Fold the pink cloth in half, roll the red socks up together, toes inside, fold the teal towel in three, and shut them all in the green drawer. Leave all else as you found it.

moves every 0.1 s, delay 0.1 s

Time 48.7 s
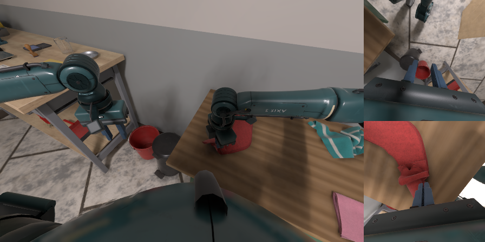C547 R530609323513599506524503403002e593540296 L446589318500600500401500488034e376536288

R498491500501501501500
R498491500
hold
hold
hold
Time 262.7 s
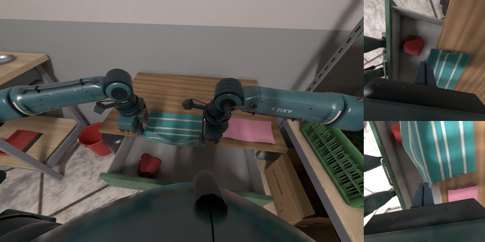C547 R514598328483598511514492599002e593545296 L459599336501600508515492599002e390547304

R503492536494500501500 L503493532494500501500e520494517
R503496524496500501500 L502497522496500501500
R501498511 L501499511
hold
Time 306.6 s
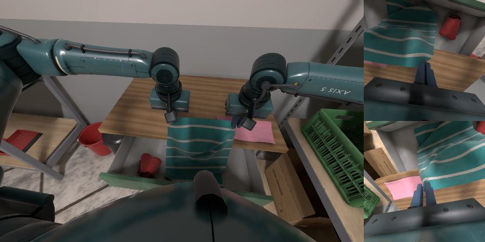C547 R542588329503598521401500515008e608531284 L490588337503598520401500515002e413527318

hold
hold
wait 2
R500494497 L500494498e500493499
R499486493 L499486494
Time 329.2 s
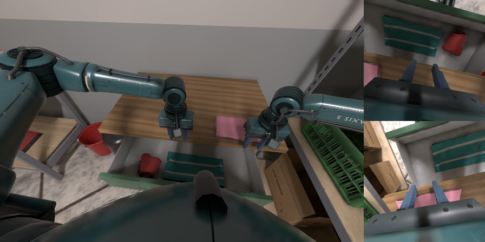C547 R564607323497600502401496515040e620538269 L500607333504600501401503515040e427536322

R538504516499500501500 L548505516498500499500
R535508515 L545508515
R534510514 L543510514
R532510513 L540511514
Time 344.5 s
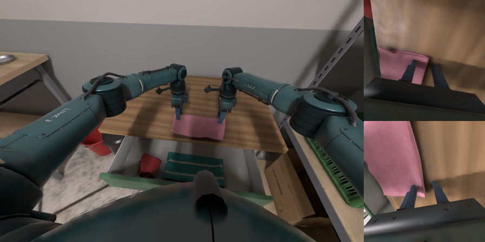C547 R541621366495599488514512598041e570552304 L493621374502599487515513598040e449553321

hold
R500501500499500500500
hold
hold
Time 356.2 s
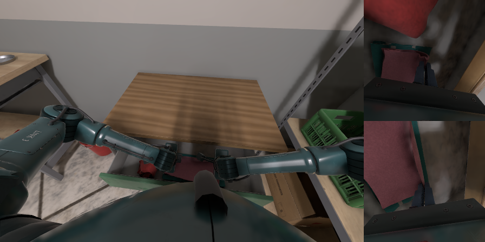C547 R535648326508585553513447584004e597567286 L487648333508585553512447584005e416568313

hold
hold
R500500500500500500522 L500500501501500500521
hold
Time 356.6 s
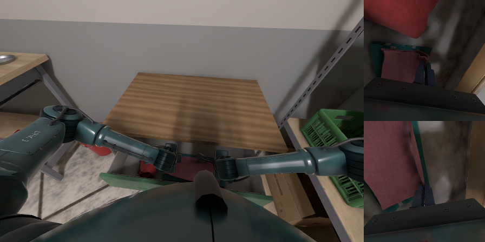C547 R535648326508585553513447584004e597567286 L487648333508585553512447584006e416568313

hold
hold
hold
R500499501
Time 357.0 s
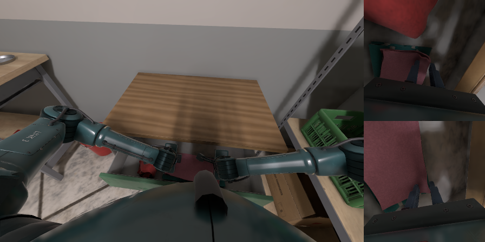C547 R535648326508585553513447584026e597567286 L487648334508584553512446583026e416568313

hold
R500499501 L501499501
R500499501499500500500 L501498501499500501500
R500495500e500493504 L500495500
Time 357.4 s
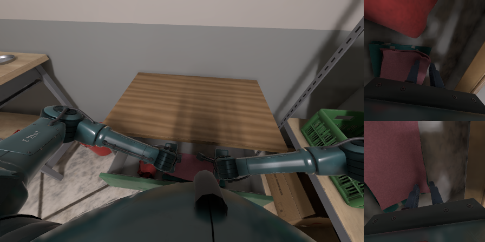C547 R535647327508585552513447584026e597567286 L488647334508585553513447584026e416568313

R500491498499500500500e502491504 L500491498499500500500e500493503
R499484494497500500500e504490502 L499485494498500500500e498489504
R498479491496500500500 L499479491496500501500
R498472489493500501500 L498471488493500501500
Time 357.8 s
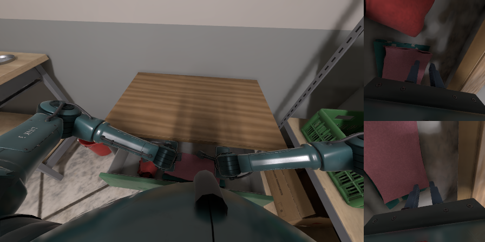C547 R535641324507587550512450586026e599562287 L487641331507586550513450585026e415564314

R498467487490500502500 L498466486490499501500
R499463486488495500500 L496464486488494500500
R500463485487488498500 L494464486487488499500
R505466485486477496500 L490467487487477496500e489486499
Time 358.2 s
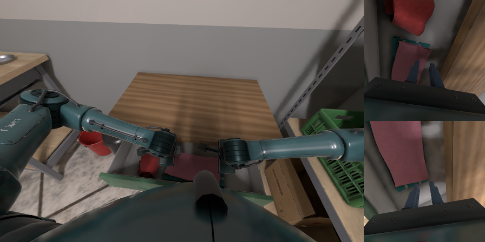C547 R535626318504594535504465593026e603551287 L486626325504593535504465593026e411555315

R509470486486467494500 L487471489487466493500e485490496
R511474487486460492500 L484475490487459492500e483494493
R512478487487456492500 L484479491488456492500e481496492
R514483487488454494500 L483484492489454493500
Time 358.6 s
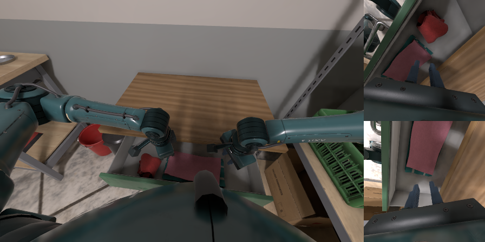C547 R539614312501598518449485585026e608538284 L479615321500598518449485585026e404552313

R516489487489454496500 L482489492490454495500
R515494488491455497500 L482494492492456497500
R514497489492457498500e507491491 L482498493493458498500
R512498491494467499500 L487499495494467499500
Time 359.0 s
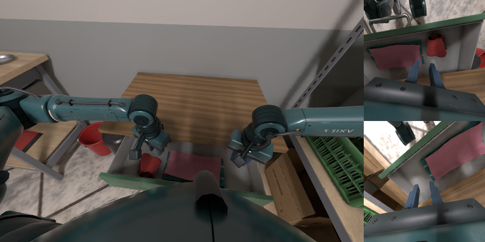C547 R546611307499600504407498536026e613533279 L472611317499600505407498536026e397553308

R509499494496477499500 L491499496496477499500
R504500497497487499500 L496499498498488499500
L498500499499496500500
hold
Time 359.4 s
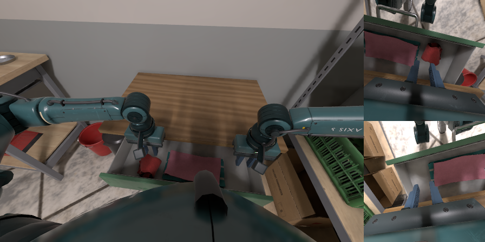C547 R548611305500600500401500514026e614532278 L469611316500600500401500514026e394554306

R501500500
hold
R502495501 L499504494499500500500
R505488504 L499509484497500500500
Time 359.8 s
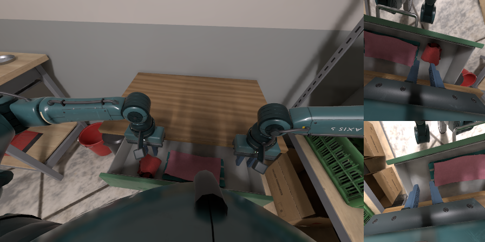C547 R548610305500600500401500514026e614532277 L469612315500600500401500514026e394554306

R509480507 L497516470494500501500
R511474509 L495521457492500501500
R510476507 L494524451
R507483505 L494526452e495515490
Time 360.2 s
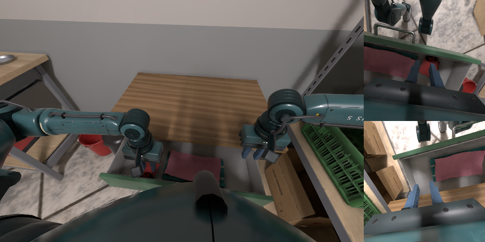C547 R553601308500600500401500514026e617528273 L467620299499600491401500514026e392560302

R504491503 L496532464503500499500e497517490
L498538478508500499500e499522490
L500535497511500498500e501519491
L502529514512500498500
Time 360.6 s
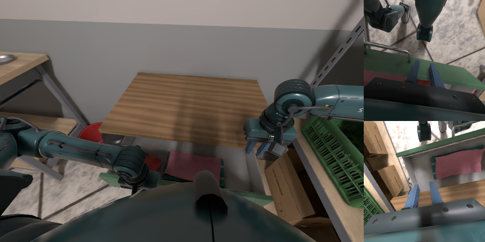C547 R554598309501600500401501514026e617527273 L466635289500600501401500515026e392568298

L504519529514500498500
L506511538516500497500
L507507548519500497500
R500501501500500501500 L507507551518500497500e505500504
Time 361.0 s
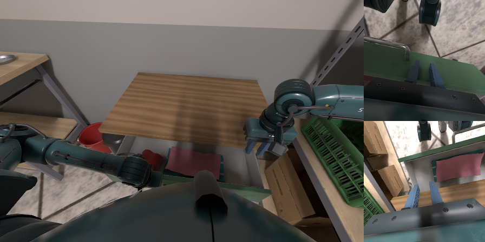C547 R554598309501600500401501514026e617527273 L468641304504597524401500515026e393570298

L507505551518500497500e505500504
L507503549519500497500e505502503
L507502544519500497500
L506501540518500497500
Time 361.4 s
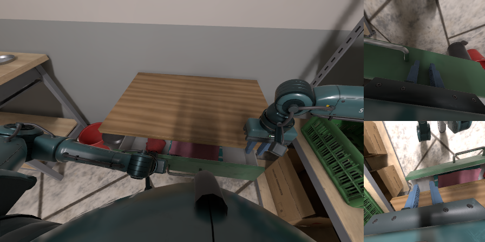C547 R554598309500600500401500514026e617527272 L471643324507586550401500515026e395571299

L505500533514500498500
L504500526509500499500
L503499520505500499500
L502499515e503496505
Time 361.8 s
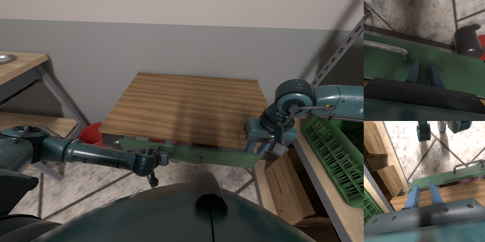C547 R554598309500600500401500514026e617527272 L473643336509578562401500515026e397573299

L502499511
L501499507
L501500503
hold
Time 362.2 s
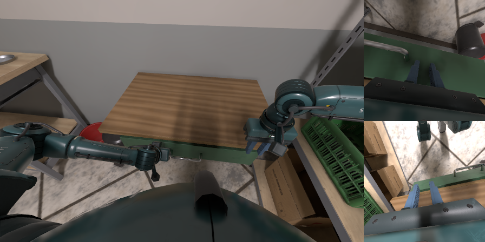C547 R554598309500600500401500514026e617527272 L473643339509578562401500514026e398572301

L500500501
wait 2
L501500502
L501500504
L501500505
L501500505
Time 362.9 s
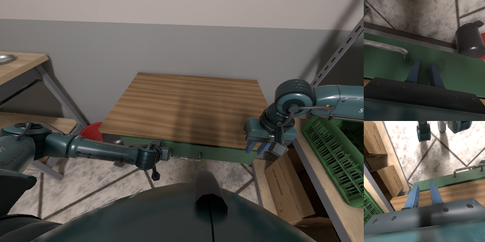C547 R554598309500600500401500514026e617527272 L474643340509577563401500514026e398572301

L501500504
L501500504
L501500503
L501500503
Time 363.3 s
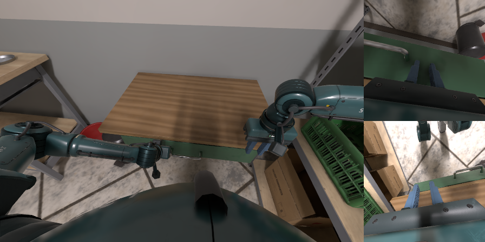C547 R554598309500600500401500514026e617527272 L474643342509577563401500514026e399572302

L501500502
L501500503
L501500503
L501500503
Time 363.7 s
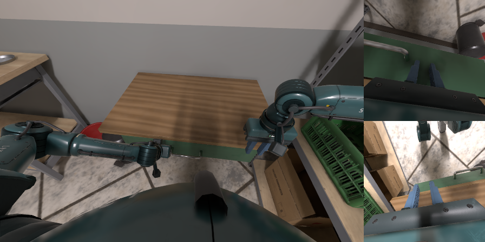C547 R554598309500600500401500514026e617527272 L474643343509577563401500514026e399572302

L501500502
L501500503
L501500503
L501500503
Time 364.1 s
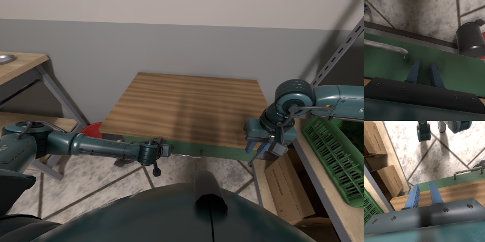C547 R554598309500600500401500514026e617527272 L474643344509578563401500514026e399572302

L501500503
hold
L501500503
L501500504
L501500505
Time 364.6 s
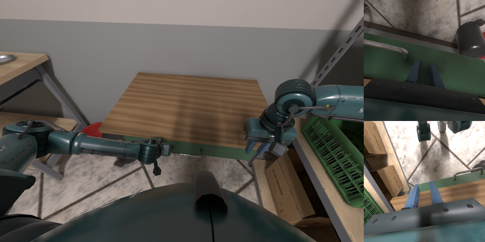C547 R554598309500600500401500514026e617527272 L474643344509578562401500514026e399572302

L500500500500500500500
hold
hold
hold
hold
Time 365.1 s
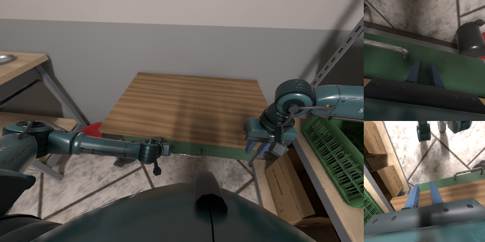C547 R554598309500600500401500514026e617527272 L474642344509578562401500514026e399572302

hold
L499499493
L498496485
L496489475
L495480470
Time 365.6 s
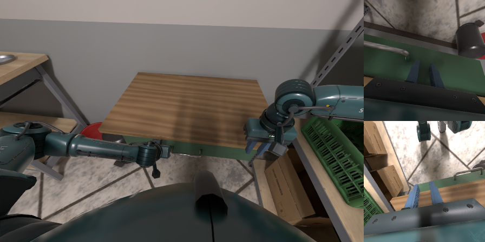C547 R554598309500600500401500514026e617527272 L473640338509578562401500514026e397572300

L495471471e488491496
L497464476e490488499
L498463484e493487502
L499467491500500500500
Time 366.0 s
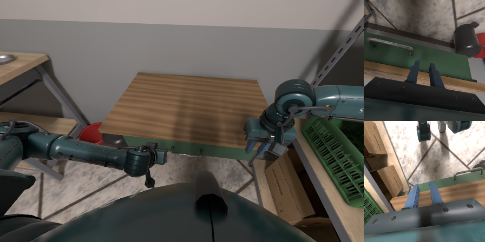C547 R554598309500600500401500514026e617527272 L472626328509578562401500514026e393567299

L499480497
L499493500
L500500500
hold
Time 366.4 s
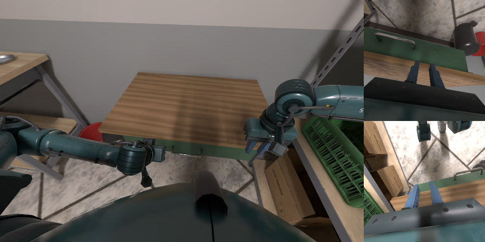C547 R554598309500600500401500514026e617527272 L472621327509578562401500514026e392566300

hold
hold
R500498499500500500540 L498493499496500501540
R501496497500500500540 L495485498491500502540
R502494495500500500540 L490476496485500503540
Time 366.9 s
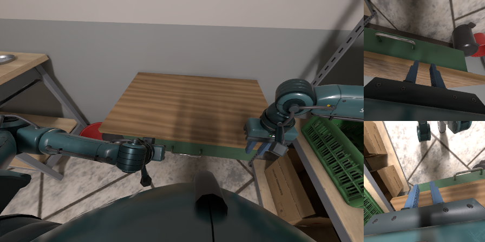C547 R554597308500600500401500514037e618527272 L471617327508582557401500514038e391563300

R502493495500500500540 L488470494480501503540
R501493495500500500534 L490472494482501503533
R501495496 L493480495487500502500
L497490498
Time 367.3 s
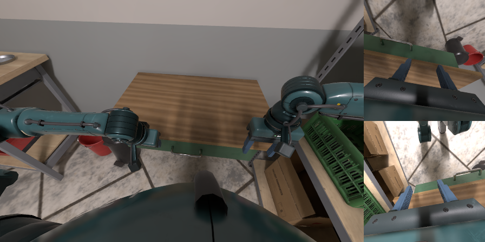C547 R555595306500600500401500514073e619526270 L466606324505593536401500515074e388554301

R500499500 L499496500498500500500e500494501
L500500500
hold
hold
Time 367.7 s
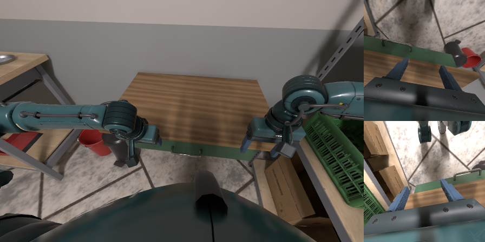C547 R555594306500600500401500514080e619526270 L466606324505594534401500515080e388552301

hold
hold
hold
hold
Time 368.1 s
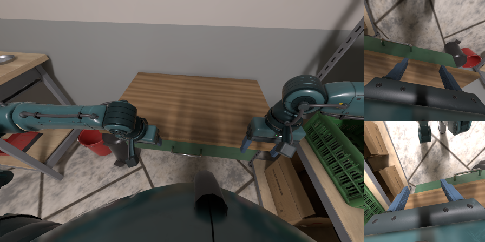C547 R555594306500600500401500514080e619526270 L466606324505594534401500515080e388552301

hold
hold
hold
hold
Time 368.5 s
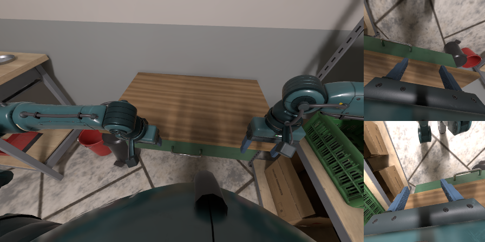C547 R555594306500600500401500514080e619526270 L466606324505594534401500515080e388552301

done
